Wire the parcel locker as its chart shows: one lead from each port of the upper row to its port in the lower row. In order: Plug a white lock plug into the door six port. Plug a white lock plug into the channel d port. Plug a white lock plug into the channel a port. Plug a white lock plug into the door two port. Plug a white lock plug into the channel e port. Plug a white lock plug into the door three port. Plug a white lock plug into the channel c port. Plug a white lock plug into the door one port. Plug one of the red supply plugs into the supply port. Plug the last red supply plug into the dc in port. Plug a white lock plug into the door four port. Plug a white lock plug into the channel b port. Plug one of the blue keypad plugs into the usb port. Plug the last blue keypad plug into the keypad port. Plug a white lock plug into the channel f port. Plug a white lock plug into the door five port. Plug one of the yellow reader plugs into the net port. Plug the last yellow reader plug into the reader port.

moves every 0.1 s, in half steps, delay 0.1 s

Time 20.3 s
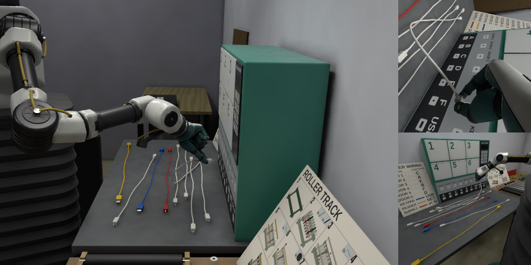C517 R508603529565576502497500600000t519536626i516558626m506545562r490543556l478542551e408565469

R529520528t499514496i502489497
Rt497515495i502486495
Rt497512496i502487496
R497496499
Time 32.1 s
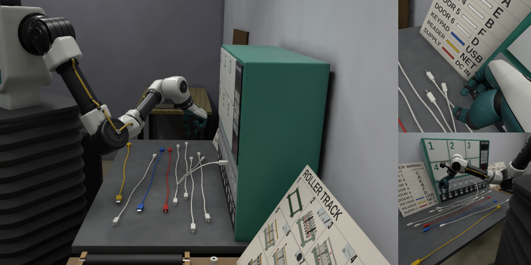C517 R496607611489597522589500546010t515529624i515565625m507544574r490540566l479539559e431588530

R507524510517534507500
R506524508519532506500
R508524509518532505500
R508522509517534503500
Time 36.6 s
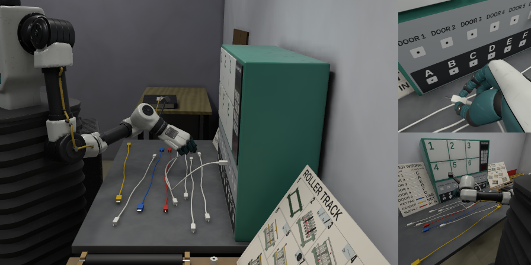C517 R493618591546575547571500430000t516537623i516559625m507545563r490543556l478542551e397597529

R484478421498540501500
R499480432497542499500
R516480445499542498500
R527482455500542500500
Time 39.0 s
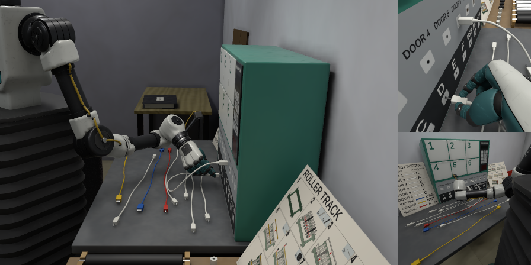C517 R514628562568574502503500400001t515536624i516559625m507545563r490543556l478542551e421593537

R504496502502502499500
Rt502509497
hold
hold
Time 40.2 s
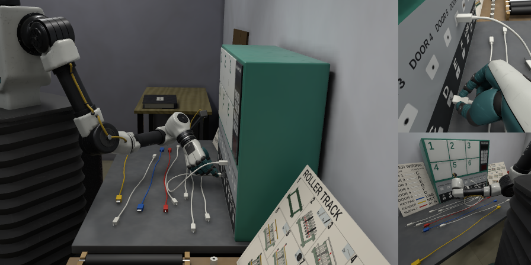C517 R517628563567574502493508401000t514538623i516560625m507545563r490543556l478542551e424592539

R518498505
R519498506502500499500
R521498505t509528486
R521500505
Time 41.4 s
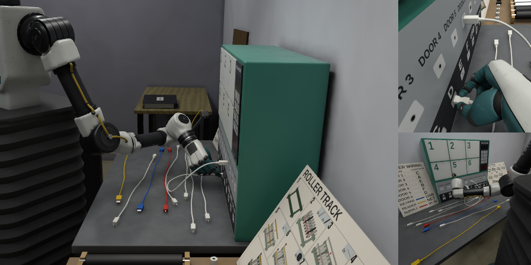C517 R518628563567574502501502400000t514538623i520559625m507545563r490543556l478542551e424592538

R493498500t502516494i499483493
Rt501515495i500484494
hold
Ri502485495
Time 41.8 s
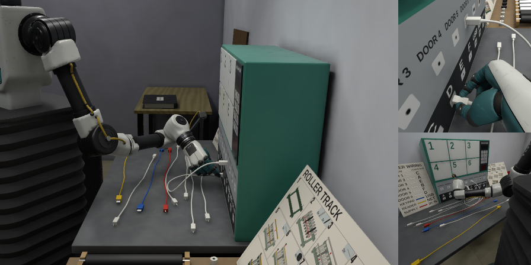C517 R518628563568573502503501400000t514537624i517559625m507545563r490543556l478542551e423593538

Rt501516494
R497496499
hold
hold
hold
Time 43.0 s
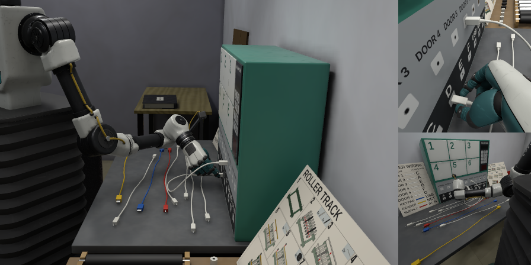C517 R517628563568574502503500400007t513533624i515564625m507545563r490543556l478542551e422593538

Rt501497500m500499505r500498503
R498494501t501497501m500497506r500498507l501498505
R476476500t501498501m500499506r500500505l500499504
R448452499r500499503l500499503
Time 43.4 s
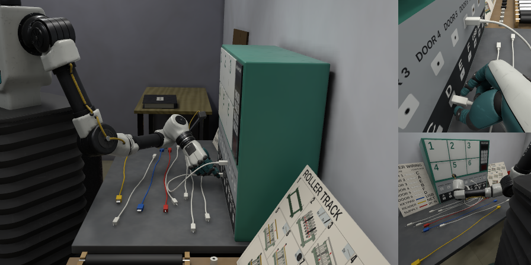C517 R516627563568573502503501400010t514529624i515565625m507542569r490541562l479540555e422593537

R431438506500494500500m500501504r500500502l500500502
R431436516498484501500m499501503r500500502
R446454530498474501500t501500500r500500502l501500502
R467474540500466500500m500500502r500500502
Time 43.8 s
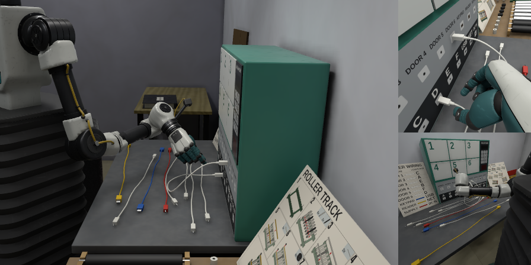C517 R503615566567574509513500401011t514529625i515565625m506544572r490541564l478539557e413595532

R480488545500462500500m500500502l500500502
R484494547500460500500r500499501
R489498547500460500500l500500501
R490500548500460500500
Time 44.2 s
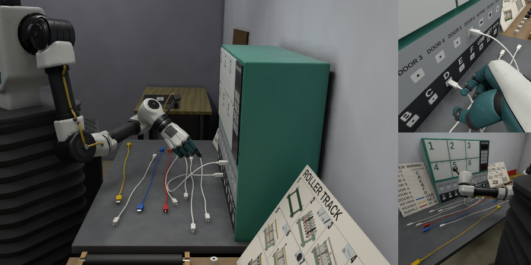C517 R500614576561574527540500409011t515529625i515565625m506544574r490540566l478539559e406596530

R491502547500460500500
R491502547500460500500
R493504546500460500500
R494506548500458500500
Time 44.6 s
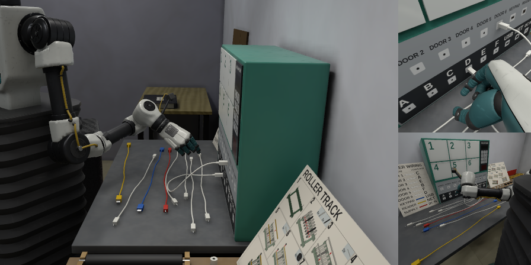C517 R498615586551574543564500424011t515529625i515565625m506544574r490540566l479539559e403596528

R495506549500458500500
R495506549500460500500
R495508549500460500500
R498510550500460500500
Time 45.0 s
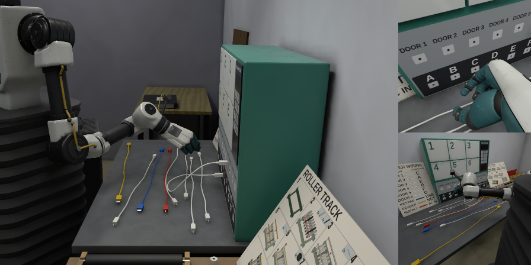C517 R496617597536575556584500446011t515529625i515565625m506544574r490540566l479539559e403596527

R498510550500460500500
R498512550498460501500
R498512550498460501500
R499514552500460500500
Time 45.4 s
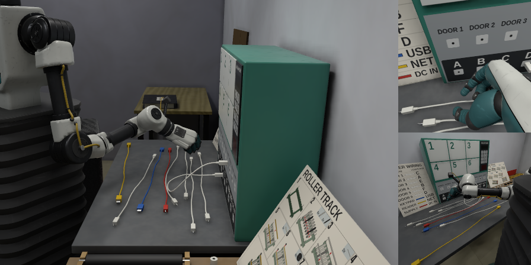C517 R495620608519575563596500472011t515529625i515565625m506544574r490540566l479539559e407595527

R500518549500460500500
R500522549500460500500
R500536542500468500500
R499548530500478500500
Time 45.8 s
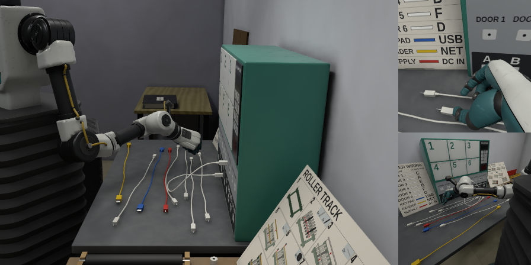C517 R495626617501575566600500498011t515529625i515565625m506544574r490540566l479539559e411595530

R497540514500488500500
hold
hold
hold
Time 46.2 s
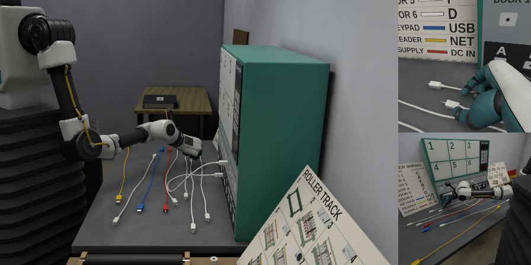C517 R495631619498575566600500504011t515529625i515565625m506544574r490540566l479539559e412595532

R500512517t500502500i500498500
R500526532498502501500t500505499i500496499
R498532528t500502500i500498500
R497528514t500506499i501495499m500500499
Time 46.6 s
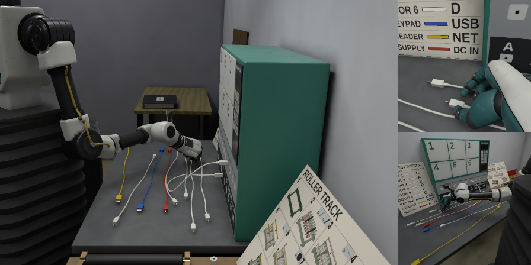C517 R495636623498576565600500503006t515532624i515562625m506544574r490540566l479539559e411596538

R498516504t500499500i500502500m500500501
Ri500501500m500500501
Rm500500501
Ri500502500m500500499
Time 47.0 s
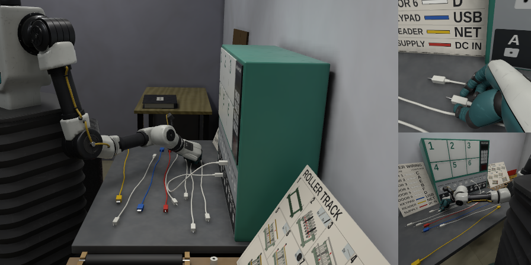C517 R495638624498576565600500503006t516532624i516562625m506544575r490540566l479539559e410596539

R498500501t499504499i500497499m500500498r500500499l500500499
Rt500508498i501493498m500500497r500500497l501500497
Rt500510497i501491498m500500497
Rm500500497r500500497
Rm500500497r500500497l500500498
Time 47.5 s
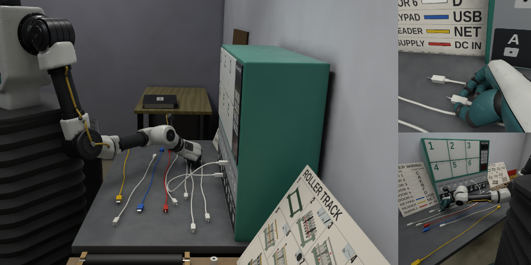C517 R495638624498576565600500503001t517536623i516559624m506544571r490540563l479539557e410596539

Rt499507498m500500497l500500498
Ri501493498m500500497r500500497l500501498
R498492501t500510497i501491497m500500497r500500497l501501498
R500464500500502500500t500514495i502487495m500500497l500501498
R502434496502506499500t501512496i502489496m500500497r500501498l500501498
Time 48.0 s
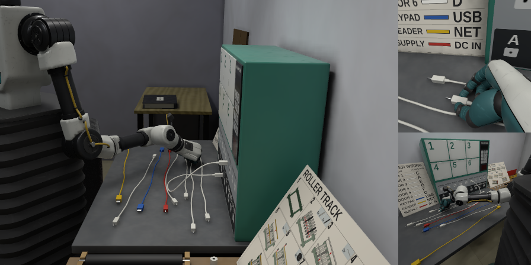C517 R495636624498576565600500502001t516536623i516559624m507544567r491540559l479540553e411596538

R508432487506518498500t500506498i501494498m500500497l500501498
R514454478509530499500t500504499i500496499m500500497r499501499
R516472474510536500500t501506498i501494498m500501498r499501499l500501499
R517484476512538499500t501509498i501492498
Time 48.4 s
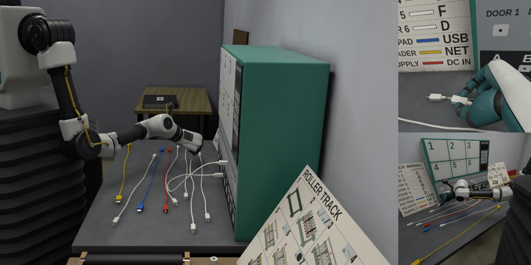C517 R498626620511572568599500484002t516536623i516560624m507544563r490541557l479542551e410596536

R517488476511538498500t501511497i502490497r500501499
R519492475509538496500t500508498i501492498r500501499
R518492473508536497500t500504499i501495498
R518490473506538498500i501494498r500501499
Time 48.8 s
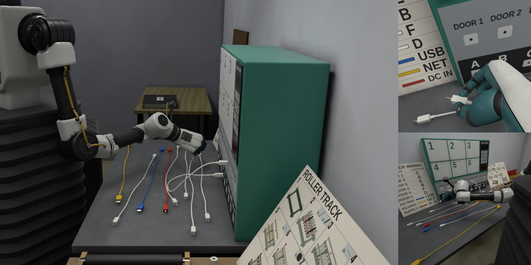C517 R503624614530567568591501458001t516536623i516560625m507545563r490542556l478542551e408597537

R519486475504538499500i501495498
R521484474503540501500t501507498i501493498
R520482472501538502500t501506498i501494498
R520480472499538503500t501507498i501493498
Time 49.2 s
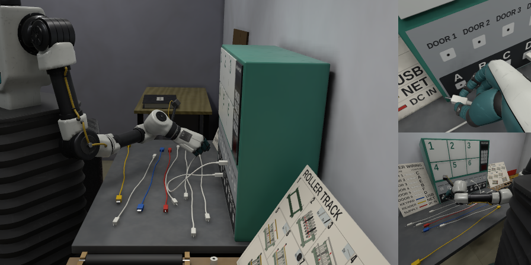C517 R508621608548566558576502435002t516536624i516560624m507545563r490543556l478542551e409597541

R522478472496538505500t501506499i501494499
R522474472495538506500t501506498i501493498
R517472476494538509500t501508497i501491497
R514474481495538511500t500507498i500493498
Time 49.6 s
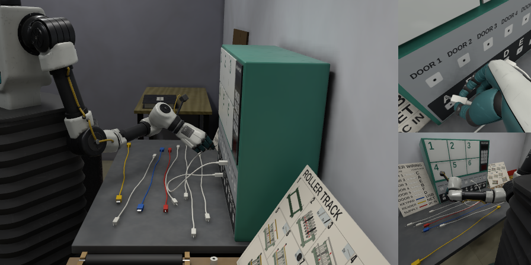C517 R513617601558569542556503417002t517536624i516559625m507545563r490543556l478542551e413595548

R505474489496538508500t501509497i501492497
R496476498496538508500t501510497i501490497
R485478510495538506500t503512496i502488495
R475480524495538503500t503514495i502486495
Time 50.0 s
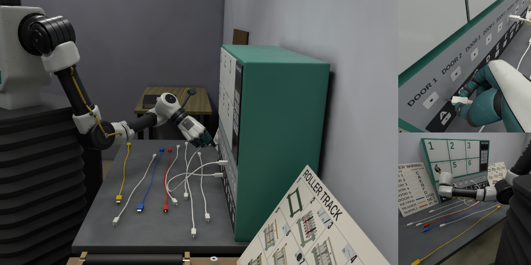C517 R513612599563574523531503405001t516536623i516559625m507545563r490543556l478542551e417593560

R465488537495538503500t503515495i503485494
R462498543495536503500t502510497i502490497
R481532535497528502500t501505499i500495499
R503564522498516501500
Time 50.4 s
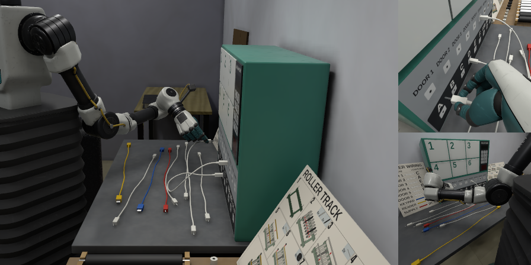C517 R507614606566575505506501400001t517536624i516560625m507545563r490543556l478542551e418587575

R513578508498508501500t501506498i501493498
R511570502t501508498i501491497
R504540499t502510497i502489496
R497512499t501512496i502488495
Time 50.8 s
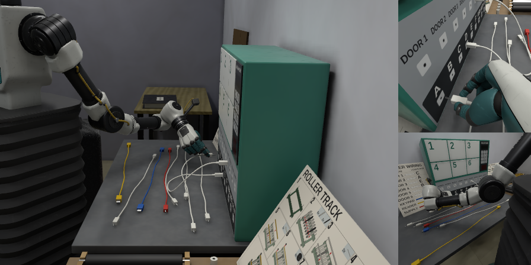C517 R510628607565576501503500400001t517536624i516559625m507545563r490543556l478542551e421585578

Rt501510496i502490496
Rt501505498i501495498
hold
Rt500505499
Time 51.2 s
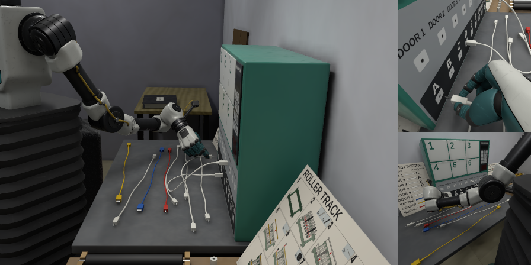C517 R510628607565576502503500400002t517536624i516560624m507545563r490543556l478542551e421585578

R503496501501498502500t500505499i500495499
R506496501501498504500t500504499i500496499m500500501r500500501l500499501
R508496502
R508496502t500503499m500499502r500500502
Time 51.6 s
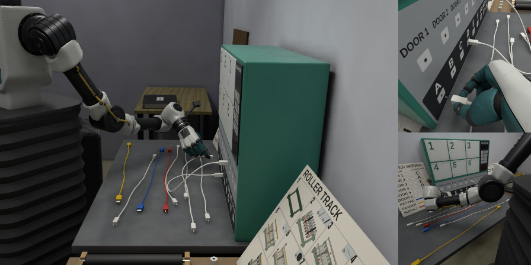C517 R511628608564577503504500400002t517536624i516560625m507545563r490543556l478541552e422584579

R509496499l501500501
R509496499i500496499m500500502
R507496500r500499501
R506496501503502501500i500497499l500499501
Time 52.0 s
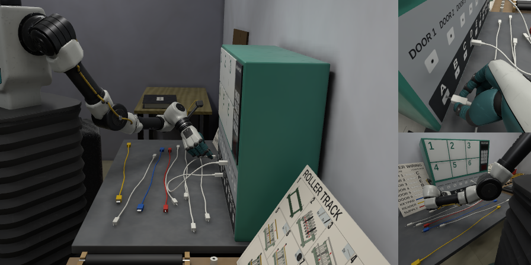C517 R513628608564577503504500400002t516535624i516560625m507544565r490542558l479541553e424583579

R506496501
Rm500500501r500500501
hold
hold
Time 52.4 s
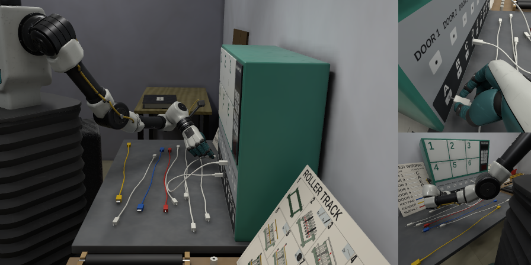C517 R514628608563577503503501400002t516536624i516560625m507544566r490542559l478540553e425582580

R500498500t501504499i501495499l501500501
R503498501t502510497i502490497l501500500
R506496501502504499500t502514495i502486495m500500499r500501498l500501499
R506496501504508499500i502486495m500500498l500501498
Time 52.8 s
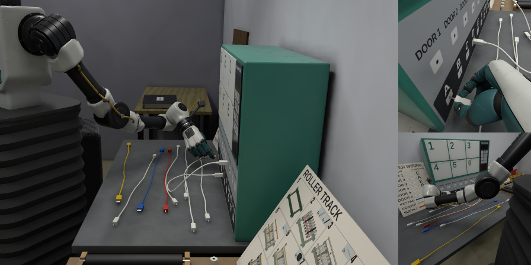C517 R515629608563577503502502400000t516537623i516559625m507544566r490542559l479541553e425582580

R508494502507508500500t502516494i503483493m500500497r500501498
R508496502507508500500t503518493i504480492r499500498l500501499
R508496502507508500500t503521491i504477490
R509496503507508500500t503525489i504474487l500500499
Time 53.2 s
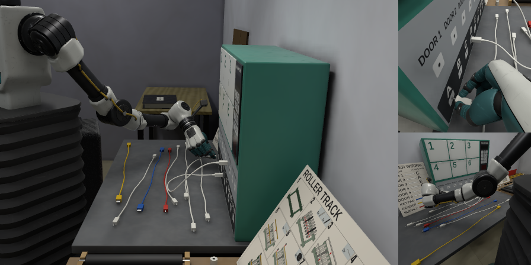C517 R516628608563577502496506400000t516538623i519559625m507544563r490543556l478542552e428580582

R512496504507508500500t504527487i503470484r500501499
R512496504506506498500t505528486i503469483
R513496505t507528486i505469484
R515498504i506470484
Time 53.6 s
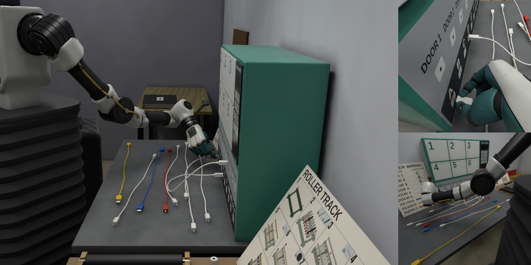C517 R517628608563577502491510401000t514539623i516560624m507544563r490543556l478542551e429578583

R518498505
R518498505
hold
hold
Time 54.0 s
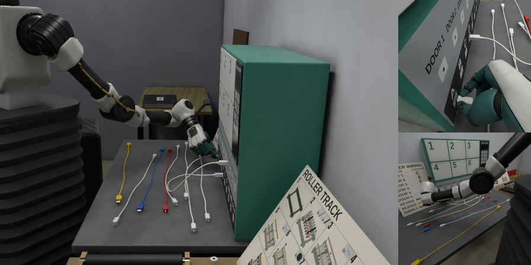C517 R518628608563577502491510401000t513540622i516561625m507544563r490543556l478542551e430577584

R514500503
Rt505528486m500501499
Rt506529485i507467483
R517500503t507531484i507466482
R517500503
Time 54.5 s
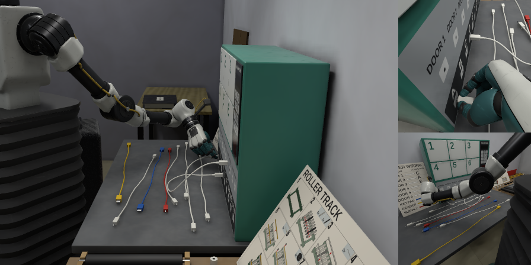C517 R518628608564577502491510401000t512540622i516561625m507545562r490543556l478542551e431577584

hold
hold
R507500503494492499500t508526488i506470486
R503500501490486500500t507522491i505474489
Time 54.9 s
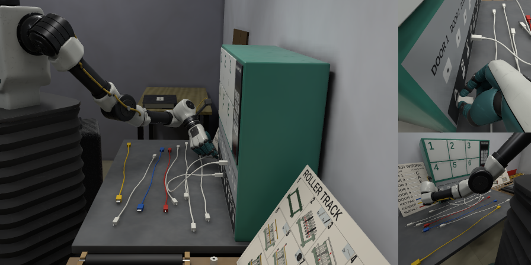C517 R519628608563577502491510401000t512540622i516561625m507545562r490543556l478542551e431577584

R499502498487482499500t506519492i504477490
R496502498487482499500t506517493i504479492
R494500499492488498500t504516494i502481493
R499494498t499515494i498482493
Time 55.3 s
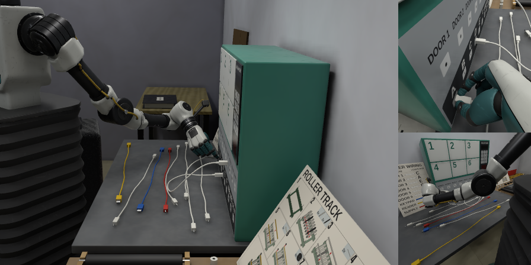C517 R517628608563578503503501400000t517538623i520560625m507545562r490543556l478542551e428580581

R494498499i500483493
R494498499t501515495i501484494
Rt501513496i501486495
Rt501515495i501485495
